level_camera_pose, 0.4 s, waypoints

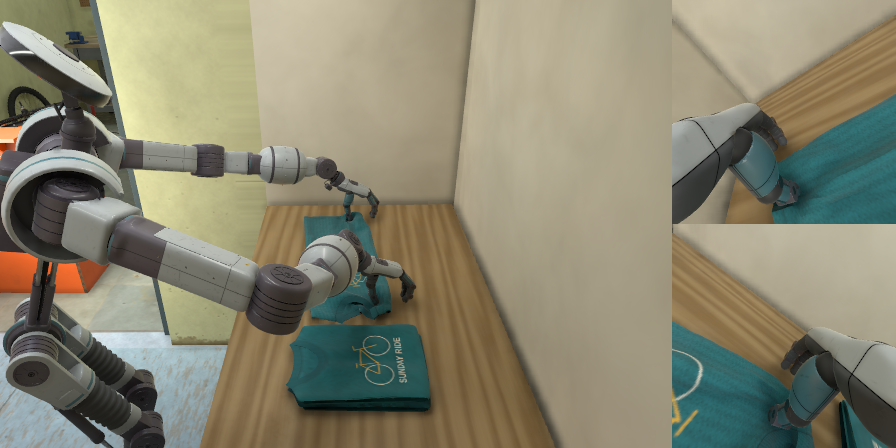R 153 964 1283, 14 99 2, 98 -14 11, 68, tips 21 14 154, 30 102 155, 6 102 154. L 89 965 1829, 13 99 1, -99 13 -11, 68, tips 21 -14 153, 30 -102 155, 5 -102 155. Base. Camera 994, -1 48 88, 100 1 0
R538741571514599502598486511068t500500500i500500500m500500500 L522741707513599501401513489068t500500500i500500500m500500500 B500500500

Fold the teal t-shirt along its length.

R539738571514599502598486512068t500500499m500501500 L522739708513599501401513489067t501499500
